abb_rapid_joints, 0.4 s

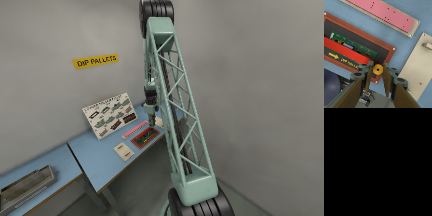R joints 33 42 113 0 24 -52, 623 -388 87, 0 0 -100, 33 -94 0, 24. Torso joints 155. Base. Camera 39 144 803, 55 -62 -56, -75 -66 0
MoveAbsJ [33.1,42.2,113.1,-0.4,24.5,-52.0], vmax, fine, tool0;
g_MoveTo 24.1;
Set_torso [155.4];
Set_base [0.0,0.0,0.0];

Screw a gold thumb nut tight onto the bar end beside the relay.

MoveAbsJ [33.1,42.3,113.0,-0.4,24.5,-14.2], vmax, fine, tool0;
g_MoveTo 18.6;
Set_base [0.1,0.1,0.0];
